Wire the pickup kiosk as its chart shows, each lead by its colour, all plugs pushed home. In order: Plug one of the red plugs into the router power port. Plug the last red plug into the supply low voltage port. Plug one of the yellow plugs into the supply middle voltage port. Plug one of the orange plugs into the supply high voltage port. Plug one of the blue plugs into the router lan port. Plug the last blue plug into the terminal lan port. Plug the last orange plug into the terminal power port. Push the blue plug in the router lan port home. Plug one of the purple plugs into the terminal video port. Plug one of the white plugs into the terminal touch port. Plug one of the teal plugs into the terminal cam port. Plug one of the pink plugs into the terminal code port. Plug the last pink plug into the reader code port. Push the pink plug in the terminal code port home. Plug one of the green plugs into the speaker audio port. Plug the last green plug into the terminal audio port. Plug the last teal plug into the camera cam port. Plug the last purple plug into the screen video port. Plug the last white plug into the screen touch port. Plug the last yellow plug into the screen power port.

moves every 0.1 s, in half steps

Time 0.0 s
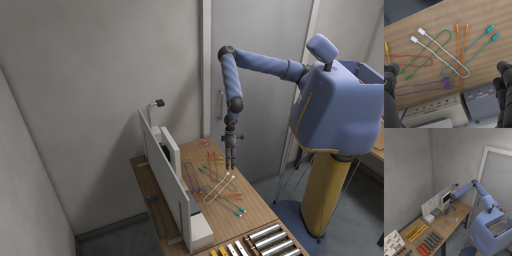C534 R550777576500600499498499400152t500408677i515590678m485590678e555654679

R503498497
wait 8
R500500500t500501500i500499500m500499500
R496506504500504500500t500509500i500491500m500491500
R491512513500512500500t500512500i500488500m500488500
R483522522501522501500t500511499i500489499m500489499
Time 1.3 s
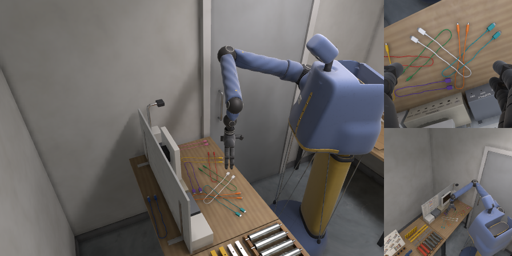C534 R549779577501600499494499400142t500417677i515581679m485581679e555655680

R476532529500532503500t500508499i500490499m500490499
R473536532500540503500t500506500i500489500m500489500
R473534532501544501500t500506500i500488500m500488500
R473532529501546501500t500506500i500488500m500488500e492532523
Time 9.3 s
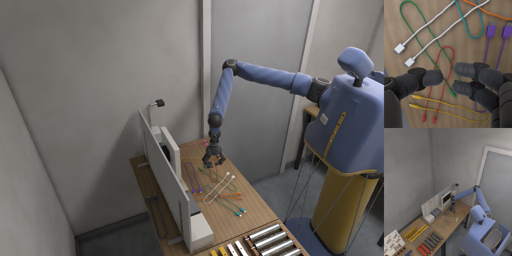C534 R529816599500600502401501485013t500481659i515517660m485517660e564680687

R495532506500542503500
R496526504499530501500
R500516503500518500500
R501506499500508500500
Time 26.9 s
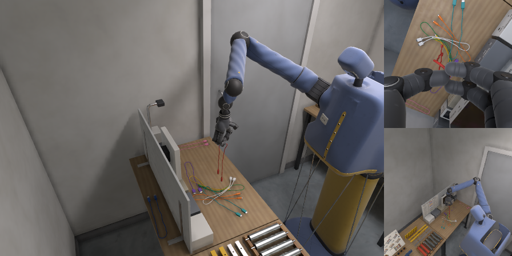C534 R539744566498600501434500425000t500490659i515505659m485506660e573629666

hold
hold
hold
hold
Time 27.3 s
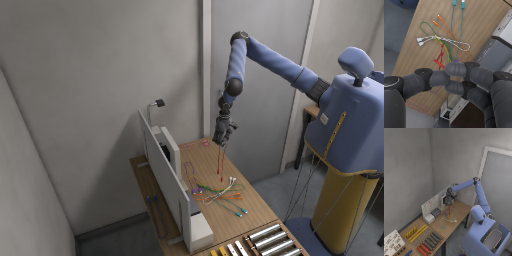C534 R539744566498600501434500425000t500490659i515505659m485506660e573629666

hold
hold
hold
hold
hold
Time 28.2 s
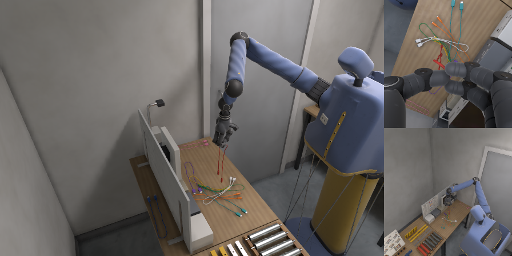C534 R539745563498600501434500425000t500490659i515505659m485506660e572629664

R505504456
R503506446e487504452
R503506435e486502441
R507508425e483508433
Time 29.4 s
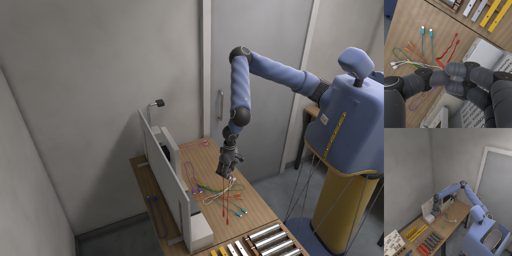C534 R540753510499600502434501425000t500490659i515505659m485506660e565635613

R507508433
R505508442
R502504453
R504502463
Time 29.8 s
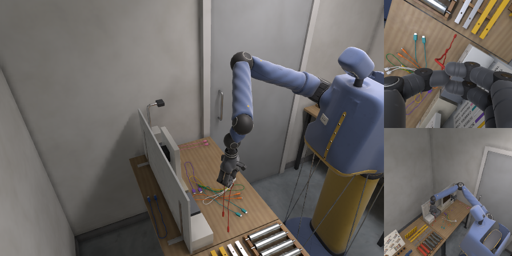C534 R540755499499600502434501425000t500490659i515505659m485506660e566638601

R505500477
R505504486
R510522495e497514489
R519544503e491524495
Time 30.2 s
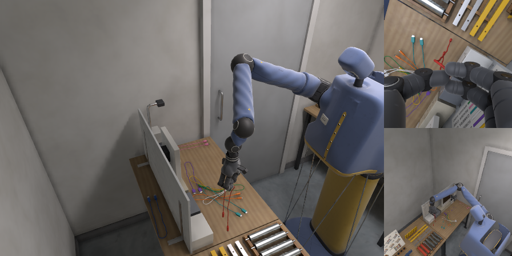C534 R542759496498600502434500425000t500490659i515505659m485506660e566639598

R537566513e482538508
R556582519e477548514
R568588524e477552514
R573588524e478554509
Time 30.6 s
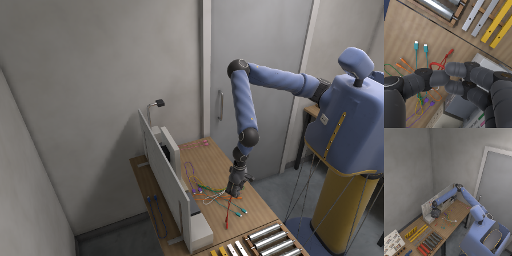C534 R553777500498600501434500425000t500490659i515505659m485506660e562647600

R573586524e480554506
R570586524e482556502
R570586524e482560502
R570586527e483560501
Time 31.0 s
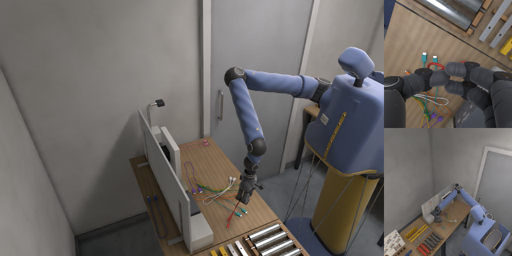C534 R568796506498600501434500425000t500490659i515505659m485506660e558658601

R570588527e486562495
R572586525e488566489
R570584524e491564486
R570586524e492568485
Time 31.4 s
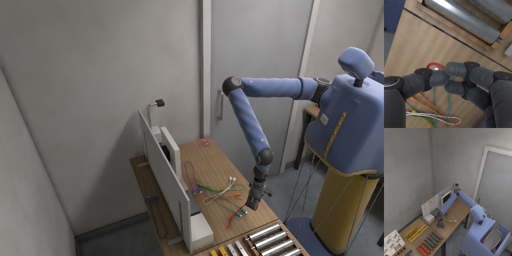C534 R583815511498600502434500425000t500490659i515505659m485506660e556671599

R570586524e492570488
R572588525e494576486
R570586524e498576482
R569584525e499574483
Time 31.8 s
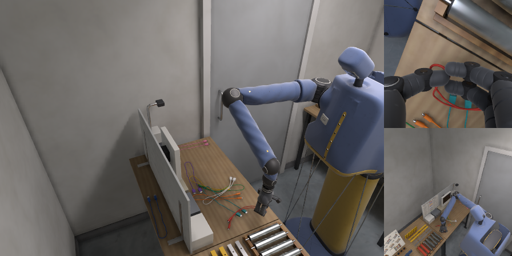C534 R596832516498600501434500425000t500490659i515505659m485506660e555686595

R563582523e501574482
R553574519
R537558513e500576506
R519534506e497570524
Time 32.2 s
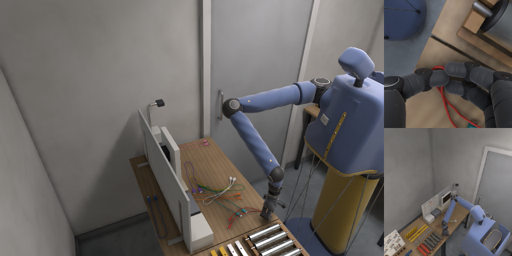C534 R607849520498600501434500425000t500490659i515505659m485506660e555701592

R507516501e498546520
R503504500
hold
hold
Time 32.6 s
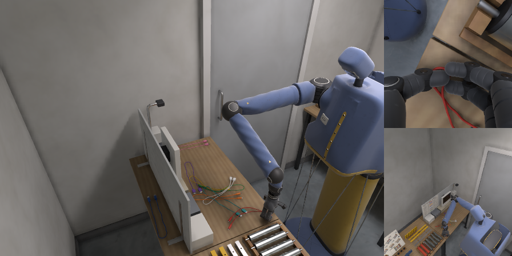C534 R607850521498600501434500425000t500491658i515505659m485506660e555707595

hold
R498482493
R492462488
R486432479501498501500
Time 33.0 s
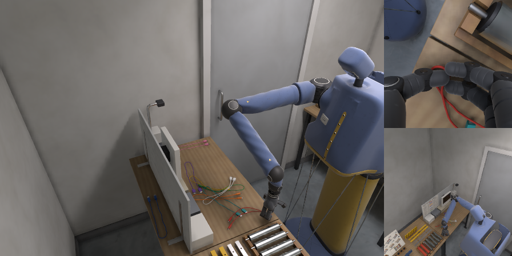C534 R606846519498600501434500425000t500490658i515505659m485506660e555704595

R482410472e496432499
R477398468500498500500e500422500
R475400466500498500500e501420501
R469402463501496499500
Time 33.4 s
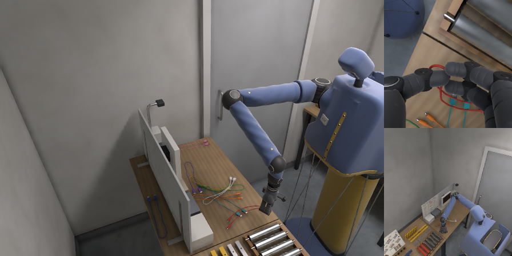C534 R601827513498600501435499424000t500490658i515505659m485506660e555689594

R463404460
R460408458500496500500
R457410455500496500500e511436494
R456410454501496501500
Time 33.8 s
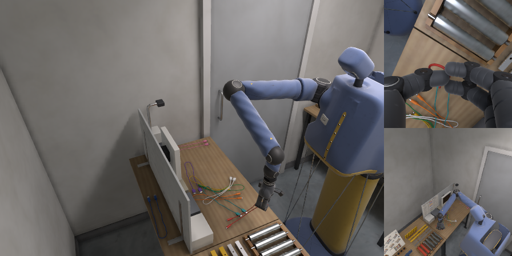C534 R591804504498600501438500422000t500490658i515505659m485506660e556674594

R463420458501496501500
R495466479500496500500
R528518504500496500500
R551560525500496500500e495542490
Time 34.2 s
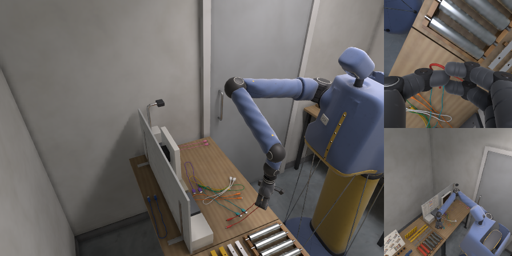C534 R590799500498600501440500420000t500490658i515505659m485506660e558669593

R557576533500496500500e494552492
R560582536500496500500e493562493
R558584540e493566496
R557584539500496500500e493568499
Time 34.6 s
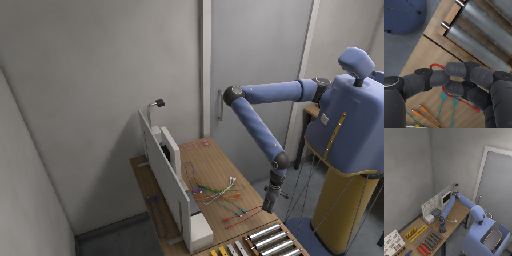C534 R602817508498600502442500419000t500491658i515505659m485506660e556681591

R554586539e497570494
R551586539500496500500e497568497
R551584539
R547582535500498500500
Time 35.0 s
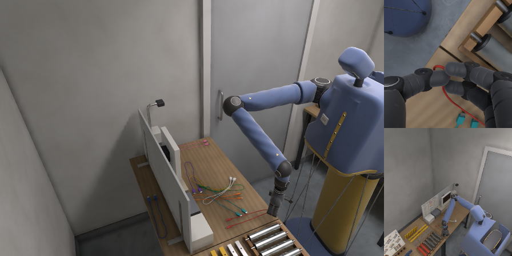C534 R614838518498600502444500417000t500491658i515505659m485506660e556696589

R541574529
R526554519500498500500e504548498
R514534508e503524497
R506516500
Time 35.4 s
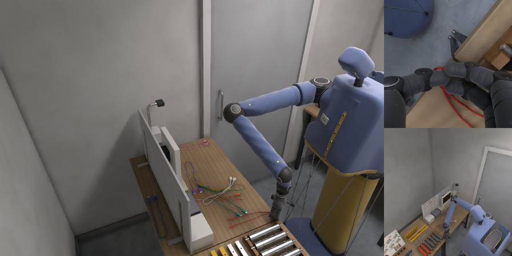C534 R619849521498600502445500416000t500491658i515505659m485506660e557706588

hold
hold
hold
hold
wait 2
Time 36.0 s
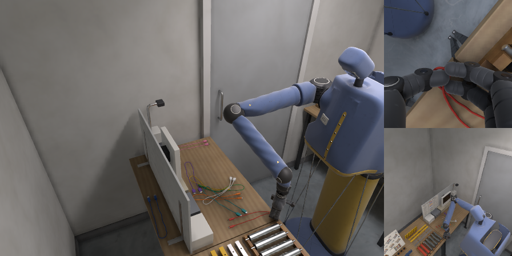C534 R619849521498600501445500416000t500491658i515505659m485506660e557707588

R500498500
hold
hold
hold
Rt500505496i500498498m500496497
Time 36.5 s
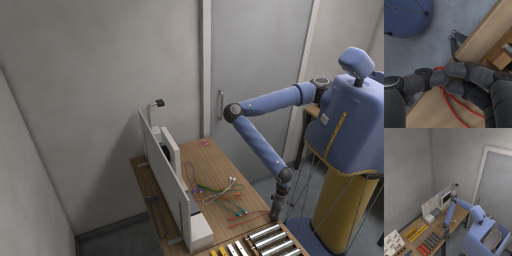C534 R618849521498600502445500416000t500491658i515505659m485506660e557707588

Rt500498498i500505500m500504499
Rt500489500i500514501m500513500
Rt500487501i500516502m500515501
Rt500489501m500512501
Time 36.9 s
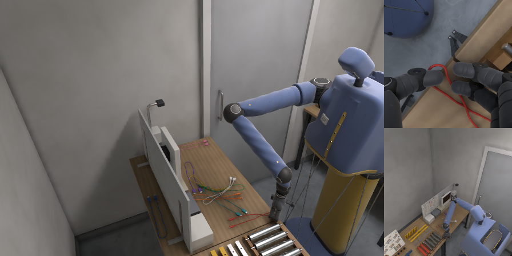C534 R618849521498600502445500416012t500482658i515516660m485516659e557707588

hold
Ri500504500
Ri500504500
Ri500503501
Rt500501500i500503501
hold
Ri500502501
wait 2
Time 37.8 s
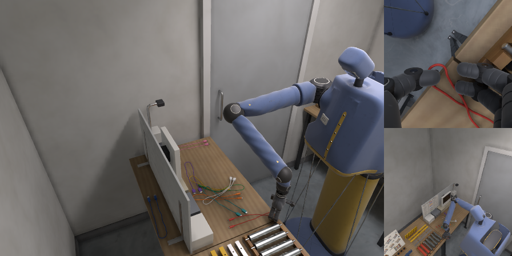C534 R618849521498600501445500416022t500477658i515522660m485522660e557707588

R503490497i500502501
R503470497500498500500
R494446503500488500500i500500501
R479426511501476501500i500498500
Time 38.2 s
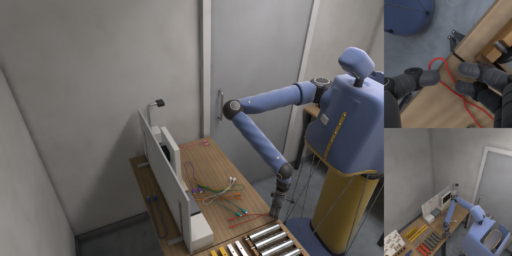C534 R617841522498600501450500413023t500477658i515523661m485522660e556702590

R458432519501466501500e489426542
R438456529501460499500e484438564
R424480536501456499500e485456573
R418490536501454499500e487464570
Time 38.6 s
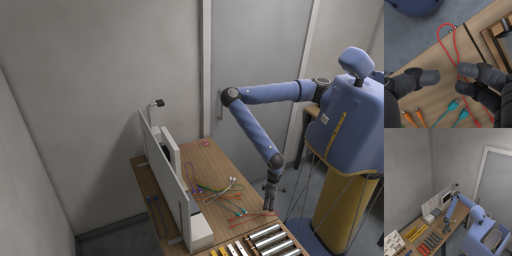C534 R603833528498600501479500402022t500477658i515522661m485522660e553688601

R425500534501452499500
R428496531500450500500
R431496531500450500500
R429496533500450500500e498472550
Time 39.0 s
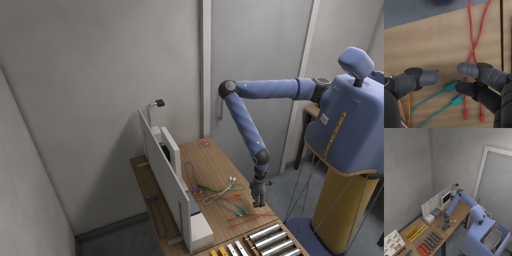C534 R587833536498600500516500401022t500477658i515522661m485522660e552683614

R432498533500450500500e497488557
R432498530500448500500e494514571
R433498531500448500500e496514570
R432496530499448501500e498516564
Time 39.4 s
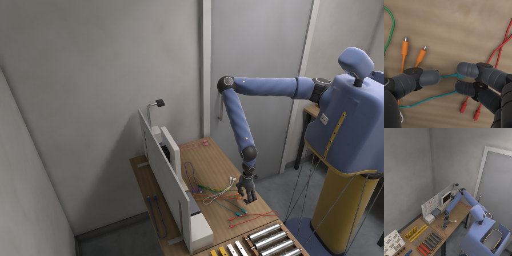C534 R571833543499600499552500414022t500477658i515522661m485522660e551682627

R433496528500448503500e500516557
R433498531501448501500
R433498531500448500500e503504544
R432496530500448500500e502516557
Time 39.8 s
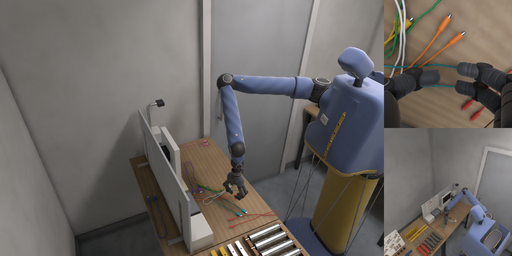C534 R558833549499600499577500437022t500477658i515522661m485522660e551683638

R431496531500450500500
R429496533501450501500e503500532
R428498531500450503500e503514538
R426498533499452501500e504514537
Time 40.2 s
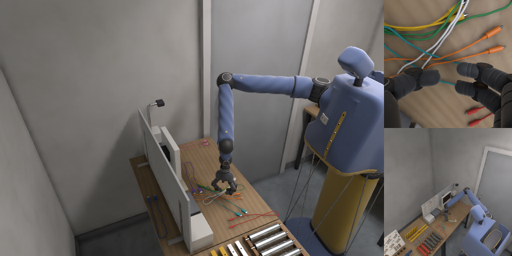C534 R540832557500600498597500474022t500477658i515522661m485522660e552685647

R424498536500454500500e504498522
R421496536501454501500
R419492534500458503500
R422496534500464503500e502510518
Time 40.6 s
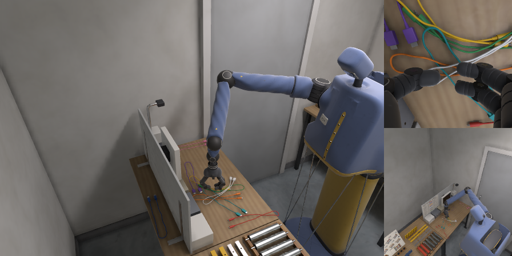C534 R525833564500600499600500503022t500477658i515522661m485522660e553683651

R436496528500472500500e501526520
R457498520500482500500
R476498511500492503500
R492498503
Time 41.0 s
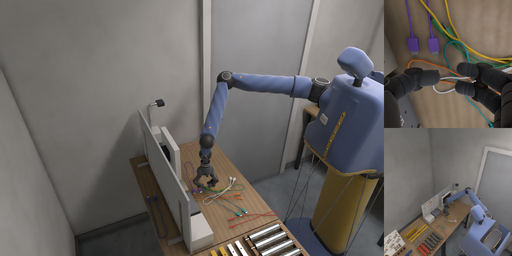C534 R514833569500600498598500518022t500477658i515522661m485522660e553686654

R500496500501500501500
hold
hold
R501506499500498500500i500499499
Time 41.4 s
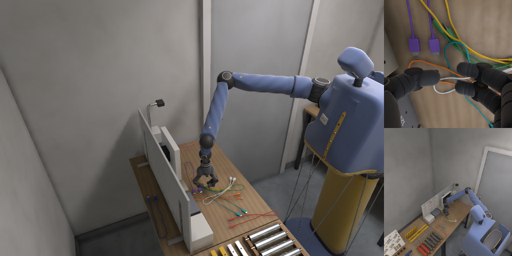C534 R514833569500600499598500518022t500477658i515522661m485522660e553686654

R501518499500494500500t500502499i500497498m500498499
R500536497500490500500t500501500i500499499m500499500
R499548499499486501500t500503499i500498499m500498499
R499552499499486501500t500505498i500496499m500496499
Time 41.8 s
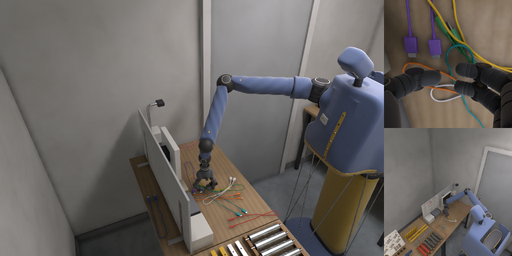C534 R513842569500600498596500526018t500480657i515519659m485520659e552690652

R501546499500488500500t500506497i500495498m500495498
R503532497t500499501i500501501m500501501
R503520497t500500501i500500501m500499500
Rt500497503i500502502m500501502e502522507
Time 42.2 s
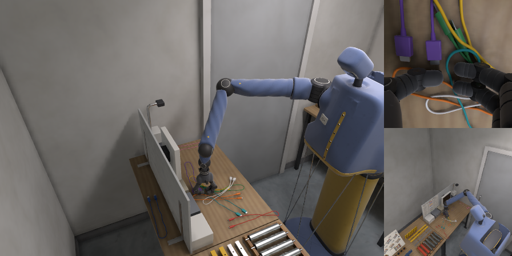C534 R513849569501600498595500530014t500482657i515518659m485518659e552695649

R503498500
hold
hold
hold
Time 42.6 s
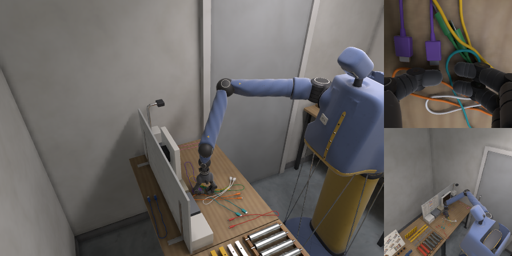C534 R513848569501600498595500530016t500480659i515518660m485518660e552696650

R501502499
R501506499
R503506500
R503506500
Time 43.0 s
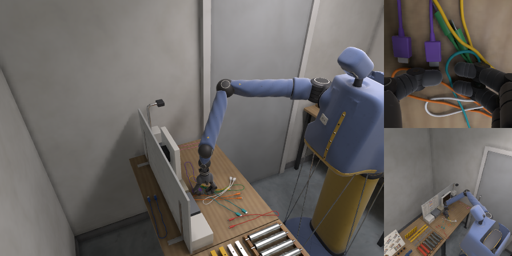C534 R513850569501600498595500530016t500480659i515518660m485518660e552697649

R503496500
hold
R501498499
hold
